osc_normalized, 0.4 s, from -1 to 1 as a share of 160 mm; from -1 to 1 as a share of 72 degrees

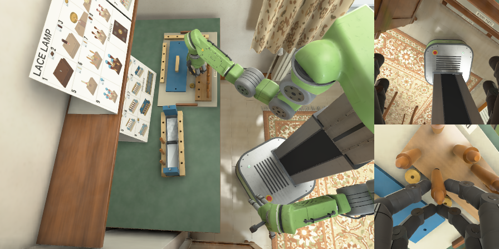R 270 -650 92, 1 0 -100, -25 97 -1, 14, tips 18 -13 146, 18 17 146, -18 6 147, -18 -8 147. L 373 118 177, 0 0 -100, 0 -100 0, 126, tips 18 74 147, 18 -74 147, -18 -74 147, -18 74 147. Base. Camera 559 -8 1213, -9 -33 -94, -88 46 -8

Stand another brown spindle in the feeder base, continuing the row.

[0.102, 0.066, 0.258, 0.005, 0.001, -0.056, 0.81, 0.000, 0.000, 0.000, 0.000, 0.000, 0.000, 0.000, 0.000, 0.000, 0.000, 0.000, 0.000, 0.000, 0.000, 0.000, 0.000, 0.000, 0.000, -1.00, 0.000, 0.000, 0.000, 0.000, 0.000, 0.000, 0.000, 0.000, 0.000, 0.000, 0.000, 0.000, 0.000, 0.000, 0.000]
